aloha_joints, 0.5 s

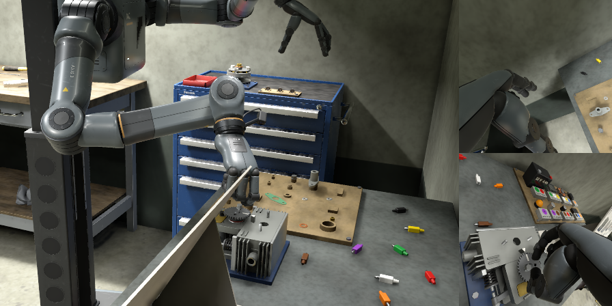R joints -1 44 -3 111 9 -99 72, 473 -486 106, -11 -1 -99, 43 -90 -4, 3, tips 17 32 108, 25 60 109, 6 44 74, -13 41 66. L joints 80 39 -57 104 55 -95 73, 606 -12 363, 0 0 -100, -100 0 0, 96, tips 17 13 122, 29 -106 123, 6 -107 125, -18 -107 121. Torso joints 746. Base. Camera 524 -1417 522, -7 95 -32, 99 9 4
[1.402, 0.680, -0.987, 1.808, 0.952, -1.662, 1.282, 1.00, 0.017, 0.013, 0.122, 0.029, -0.106, 0.123, 0.006, -0.107, 0.125, -0.018, -0.107, 0.121, -0.011, 0.766, -0.050, 1.933, 0.162, -1.734, 1.251, 0.03, 0.017, 0.032, 0.108, 0.025, 0.060, 0.109, 0.006, 0.044, 0.074, -0.013, 0.041, 0.066, 0.746, 0.000, 0.000, 0.000]

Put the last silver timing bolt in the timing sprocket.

[1.401, 0.681, -0.986, 1.809, 0.953, -1.662, 1.282, 1.00, 0.017, 0.013, 0.122, 0.029, -0.106, 0.123, 0.006, -0.107, 0.125, -0.018, -0.107, 0.121, -0.009, 0.767, -0.065, 1.998, 0.161, -1.774, 1.230, 0.04, 0.017, 0.032, 0.108, 0.025, 0.060, 0.109, 0.006, 0.044, 0.075, -0.013, 0.040, 0.066, 0.746, 0.000, 0.000, 0.000]
